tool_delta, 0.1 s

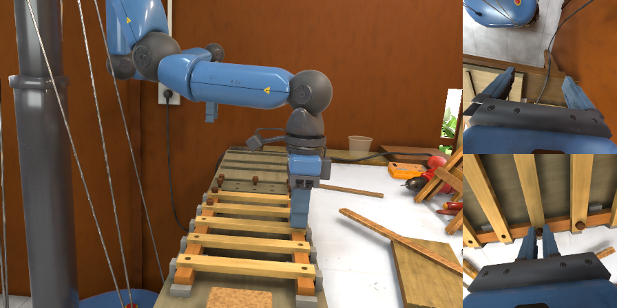R 132 274 665, 0 100 0, 9 0 100, 15. L -63 212 1436, 0 100 -1, 9 1 100, 94. Base. Camera 349, 1 24 97, 100 -4 0

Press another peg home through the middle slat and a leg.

R501500499500500500510 L500500499 B500500500
